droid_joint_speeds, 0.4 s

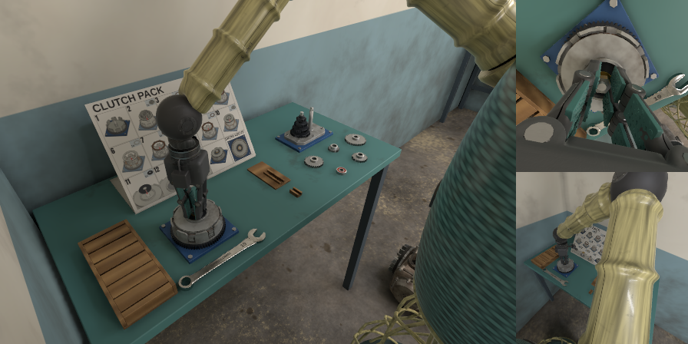R joints 126 -5 46 99 133 47 133, 638 198 85, -1 1 -100, -88 -48 1, 15. Torso joints 639. Base. Camera 179 522 597, 51 -62 -60, -78 -63 -1

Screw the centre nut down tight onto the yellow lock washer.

[0.03, -0.03, -0.03, 0.01, 0.04, -0.04, 0.16, 0.76, 0.000, 0.000, 0.000, 0.000]
